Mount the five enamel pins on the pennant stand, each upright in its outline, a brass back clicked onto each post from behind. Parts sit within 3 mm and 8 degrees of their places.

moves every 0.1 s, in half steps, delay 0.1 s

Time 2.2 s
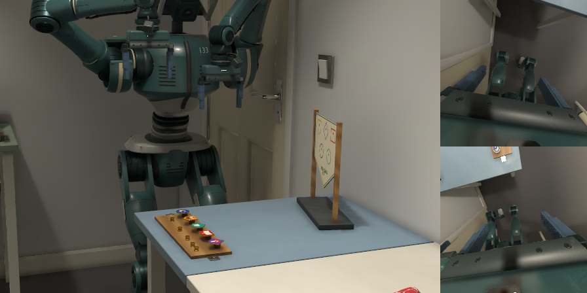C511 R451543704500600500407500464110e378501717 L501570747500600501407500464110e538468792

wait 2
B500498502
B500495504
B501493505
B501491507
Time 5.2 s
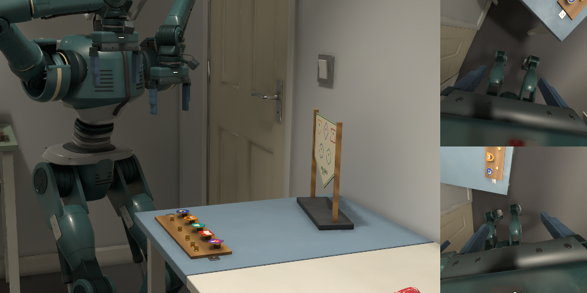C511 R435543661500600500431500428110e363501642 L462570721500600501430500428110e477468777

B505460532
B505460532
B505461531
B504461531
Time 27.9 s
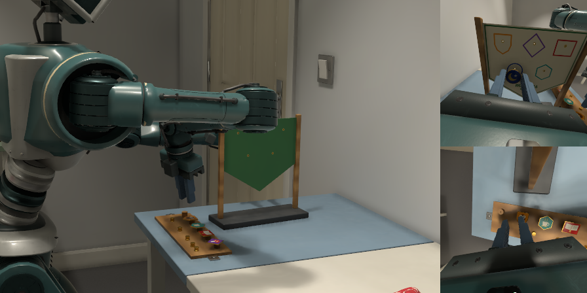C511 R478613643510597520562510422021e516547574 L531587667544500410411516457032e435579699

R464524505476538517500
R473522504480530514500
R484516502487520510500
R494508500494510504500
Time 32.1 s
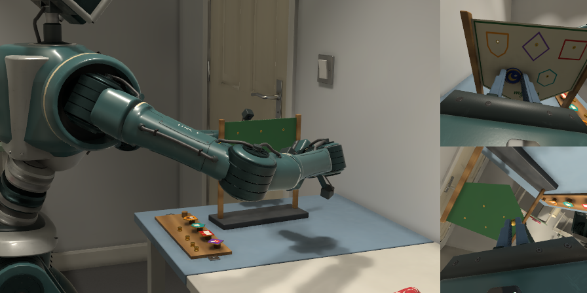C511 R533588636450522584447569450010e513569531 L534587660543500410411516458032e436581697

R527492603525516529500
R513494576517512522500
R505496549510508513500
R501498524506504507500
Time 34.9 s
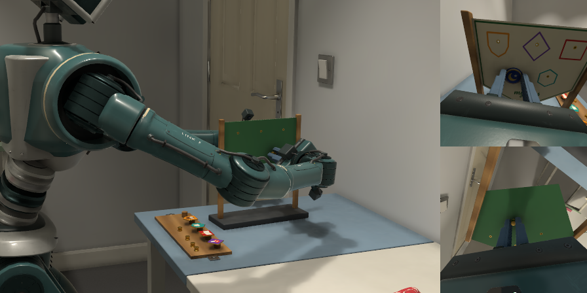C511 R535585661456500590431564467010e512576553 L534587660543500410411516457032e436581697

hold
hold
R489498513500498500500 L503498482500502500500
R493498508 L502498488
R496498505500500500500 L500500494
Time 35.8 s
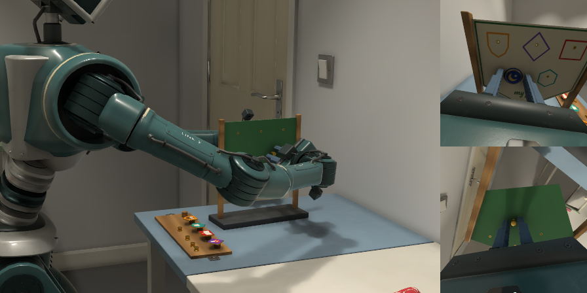C511 R534584661456500590432565466021e512576553 L534587660543500410411516457044e436581696

R501500498 L500500500
hold
L499500502
R501500498 L492500510500500506500
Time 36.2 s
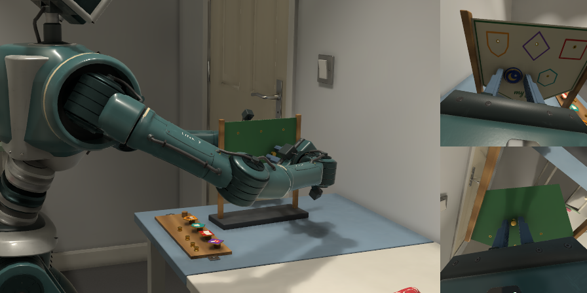C511 R535584661456500590432565466021e512576553 L534588660543500410411516457044e436581696

R504500495 L482502519501498515500e477492527
R508500484 L469506524504494527500
R512500475 L457506528506492539500
R514500469 L447510527510490547500
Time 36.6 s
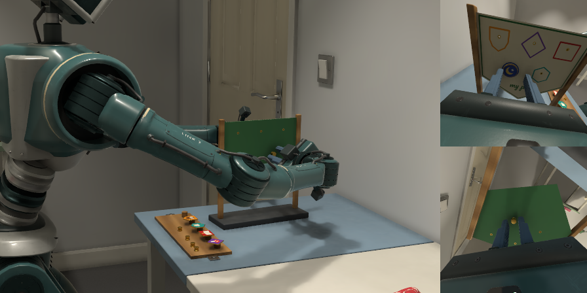C511 R536585657456500590432565466021e512576551 L527589665545512412411499454044e428579705

R513498471 L440512522513486550500
R509498482 L435514511516486551500
R505500491 L433516502518484552500
L435518490519482550500e454440542
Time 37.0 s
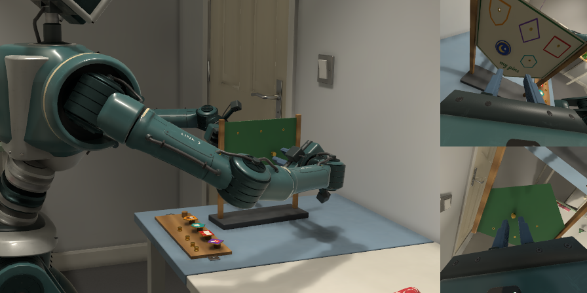C511 R538584653456500590432565466021e512576548 L513592668545540420423473443044e414570717

Re503494497 L437520480520482548500
L440520472522480547500
L443522465526478544500
L448524458526474542500
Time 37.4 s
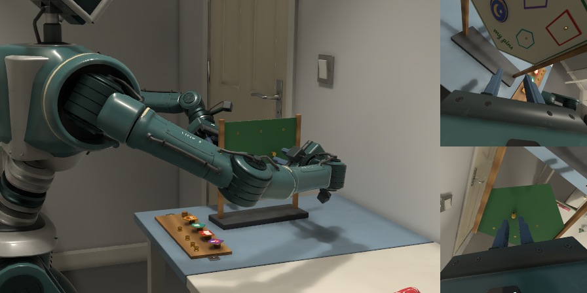C511 R538584653456500590432565466021e513575548 L500596662537568437445462426044e409558723

L451526455526472542500
L456526453527470541500
L461528452528468539500
L466530450527464534500
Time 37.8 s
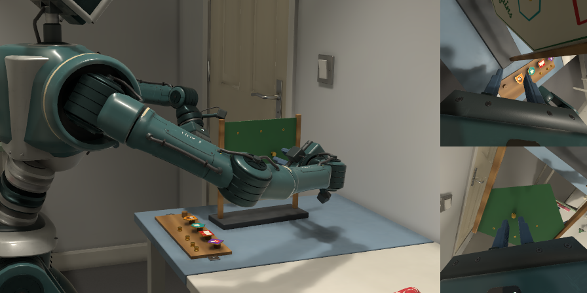C511 R538584653456500590432565466021e513575548 L490602652525589461475468409044e418551721

L468534451526462532500
L473536453524460531500
L478540457525458529500
L484544464522458526500
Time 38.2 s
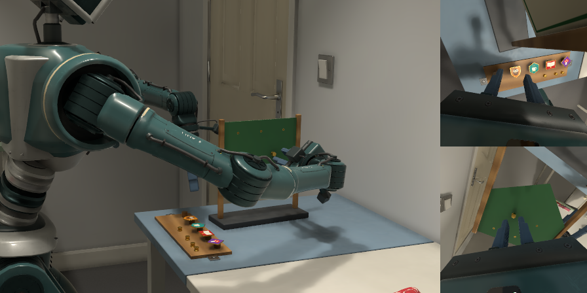C511 R538584653456500590432565466021e513575548 L484610642512598487509486401044e435551712

L491546473519460522500
L495538485513468516500
L498524493509478510500
L499512497
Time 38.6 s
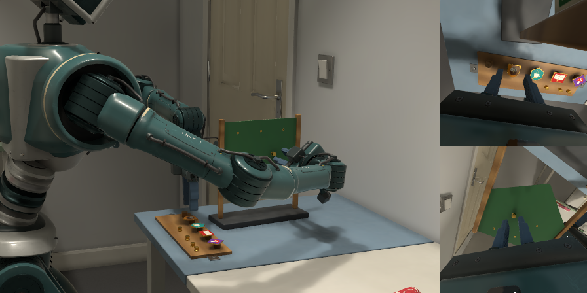C511 R538584653456500590432565466021e513575548 L482618638501600500534500406044e445554703

L501504498
L500500500500500500500
hold
hold
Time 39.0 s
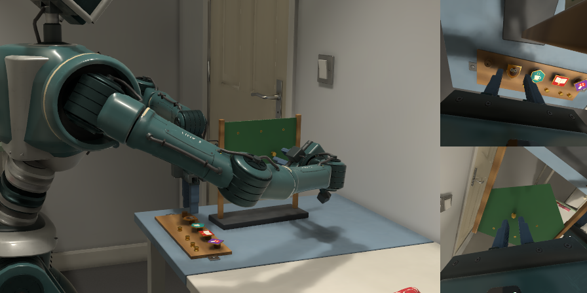C511 R538584653456500590432565466021e513575548 L482619638500600500535500406044e445554703

hold
hold
hold
hold
hold
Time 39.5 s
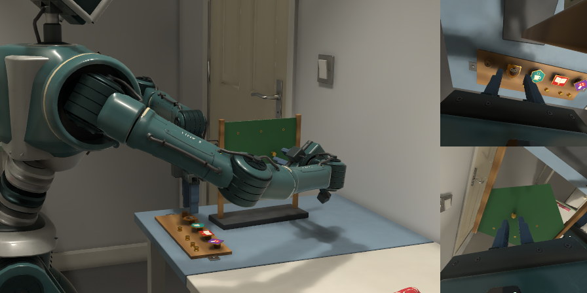C511 R538584653456500590432565466021e513575548 L482619638500600500534500406044e445554703

hold
hold
hold
L502508501
L502516501e500500500
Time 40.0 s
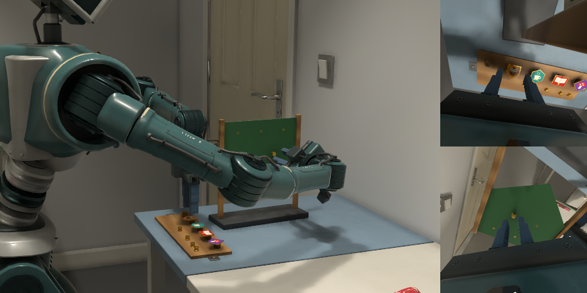C511 R538584653456500590432565466021e513575548 L482619638500600500534500406044e445555703

L500522500
L500522500
L500518500
L502512501
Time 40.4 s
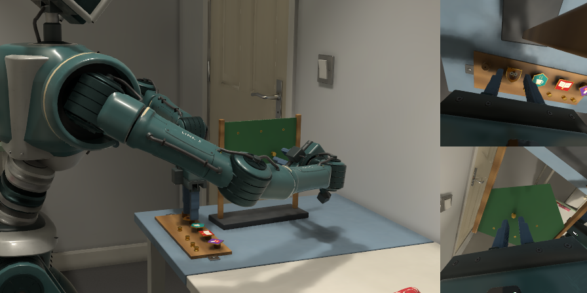C511 R538584653456500590432565466021e513575548 L482624638500600500535500406044e445556702

L500506500
L498502499500500500460
L500500500500500500460
L500500500499500502460
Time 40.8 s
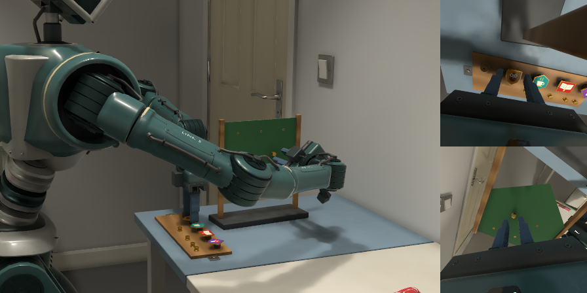C511 R538584653456500590432565466021e513575548 L482625638500600500534500406035e445556702

L500500500500500500465
hold
hold
hold
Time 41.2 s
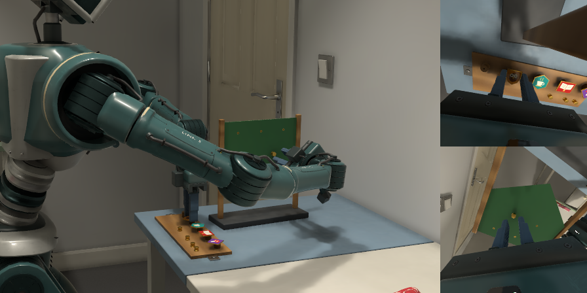C511 R538584653456500590432565466021e513575548 L482625638500600500534500406029e445556702

hold
L500498500
L500494500
L500488500
L500478500
L500470500
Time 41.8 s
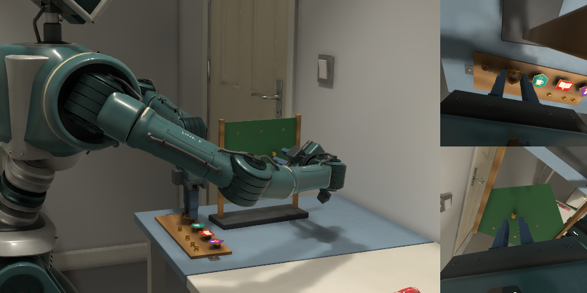C511 R538584653456500590432565466021e513575548 L482622638500600500534500406029e445555702

L499460502496506499500
L500452506491514495500
L504446517484526487500
R499500497 L510442525479536481500
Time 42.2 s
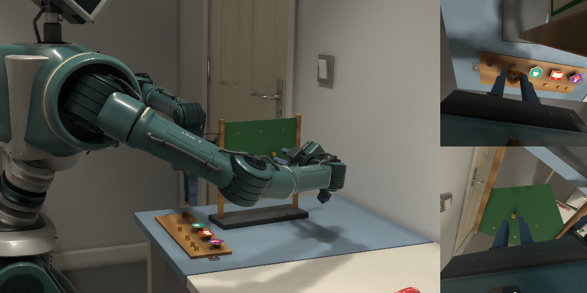C511 R538584653456500590432565466021e513575548 L483612640505600493524492403029e441551708

R496502483495498496500 L518442537475540477500
R494504461489494489500 L525444546473540475500
R486506430483490478500 L531448553470538471500
R477508405475486471500 L537454555469536469500e424502535
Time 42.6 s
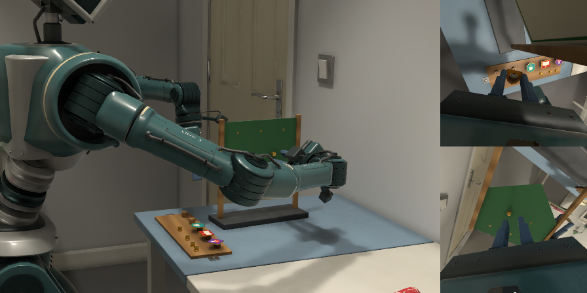C511 R537585645453511587439568459021e513572539 L488599649518593469491470405029e424549719

R465510390470482467500 L541454555470534467500
R454510386467480464500 L545454554469530464500
R437512392466478461500 L550458554470528462500
R423514406467478464500 L552460554470526461500
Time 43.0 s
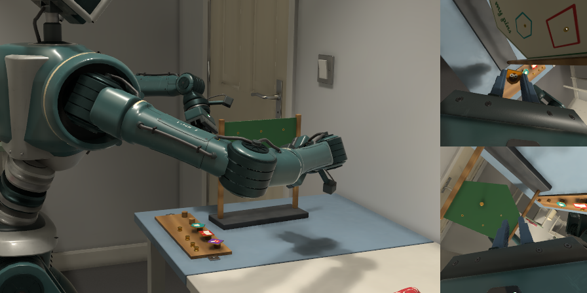C511 R526588621449544574465568436021e512561517 L498589661530576442460455420029e413553722

R408518428467480464500 L558460550472524457500
R397520451465480463500e487456456 L562460545472520455500
R390524479465478463500e504464491 L567464539473518453500
R390528500467480464500 L571466532476516452500
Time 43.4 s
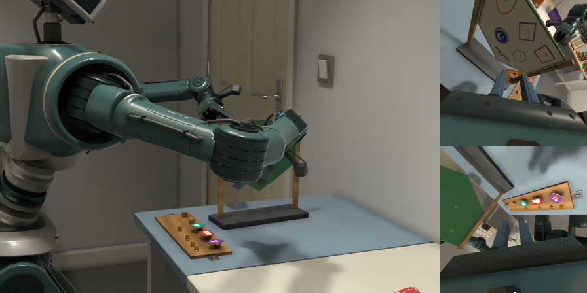C511 R504593610457574552494555417021e509552508 L512581671540549422434457439029e415561720

R395534521467480464500 L574470518478514451500
R403540535468480462500 L575472506479512449500
R415552547468480462500 L576478493482512446500
R431564550469482464500 L571482483486510447500
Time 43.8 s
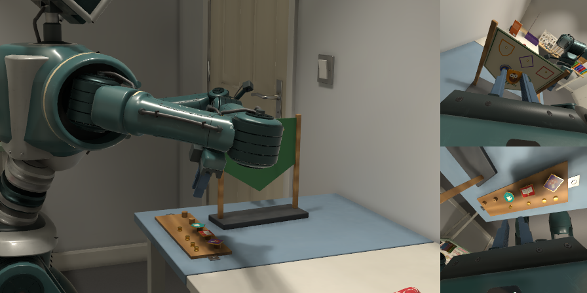C511 R483602617476594525520530407021e518552530 L528574673544518412415478453029e430569709

R453574548471482465500 L559488476490506455500
R475576542472484468500 L544490476494504466500
R492562527479488477500 L526494482498502478500
R501542513487492484500 L513498490500502489500
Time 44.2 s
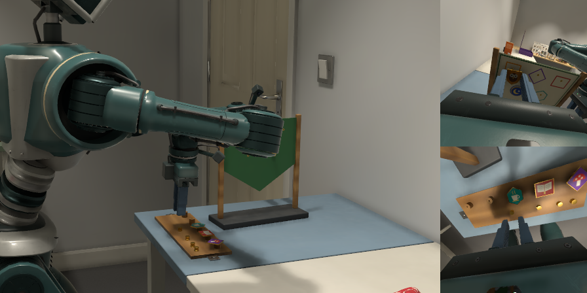C511 R476618625496600503534504406021e518555560 L538572669543501410410499457029e442571699

R502522505 L504500495500500496500
hold
hold
hold
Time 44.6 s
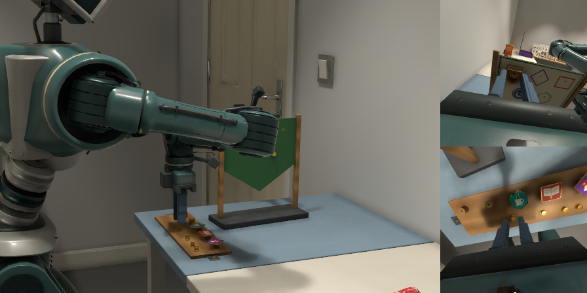C511 R477621626500600501536501407021e518556563 L539572668543500410410500457029e443571698

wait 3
R500506500500500500495 L501500498
R500514500 L502500494
R500522500 L504502491
R501524498 L505502487
